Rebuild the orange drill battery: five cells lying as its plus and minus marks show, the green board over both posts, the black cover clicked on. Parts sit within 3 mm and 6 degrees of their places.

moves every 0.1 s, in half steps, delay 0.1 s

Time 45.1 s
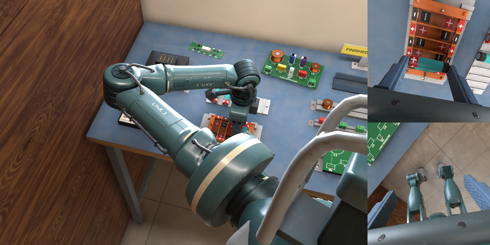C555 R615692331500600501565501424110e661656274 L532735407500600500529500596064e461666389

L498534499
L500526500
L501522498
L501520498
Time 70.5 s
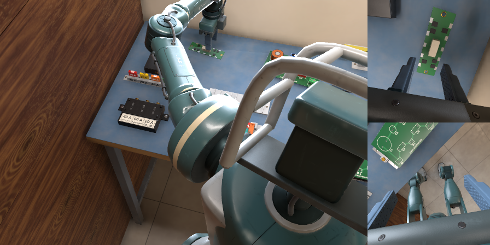C555 R606692354500600501565501424110e652657298 L516737494500600500542500591042e482666429

hold
hold
L488512508500500500490
L479524516500502500500
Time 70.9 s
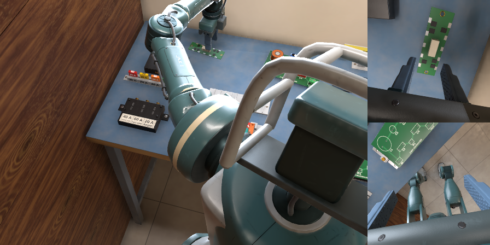C555 R606692354500600501565501424110e652657298 L515738495500600500543500590038e483666429

L479534516
L488538510500502500494
L493532506
L497522501
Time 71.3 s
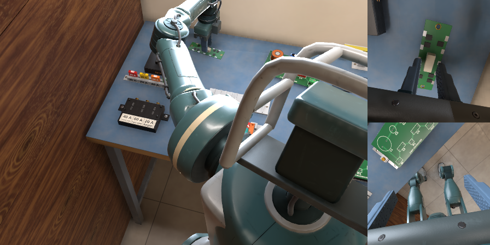C555 R606692354500600501565501424110e652657298 L512745497500600500544500590026e486670430

L500510500
hold
hold
L500500500500500500497
hold
